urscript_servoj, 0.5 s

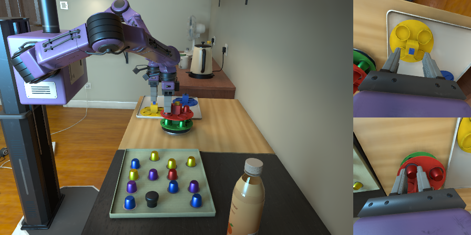R joints 117 24 58 95 91 82 -144, 507 -85 108, 0 0 -100, 0 100 0, 26. L joints 133 27 39 113 -42 -64 72, 450 133 86, 0 0 -100, 7 100 0, 56. Torso joints 647. Base. Camera 457 -1099 490, 8 92 -38, 100 -7 3
servoj([2.0462, 0.4265, 1.0045, 1.6661, 1.5802, 1.4289, -2.5088]) # right
rq_move(184) # right
servoj([2.3148, 0.4640, 0.6851, 1.9648, -0.7300, -1.1167, 1.2550]) # left
rq_move(104) # left
set_torso([0.647])
set_base([0.000, 0.000, 0.0000])

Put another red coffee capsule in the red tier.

servoj([2.0338, 0.4277, 1.0003, 1.6685, 1.5732, 1.4133, -2.5000]) # right
rq_move(140) # right
servoj([2.3143, 0.4634, 0.6853, 1.9639, -0.7296, -1.1171, 1.2549]) # left
set_base([0.000, 0.000, -0.0002])
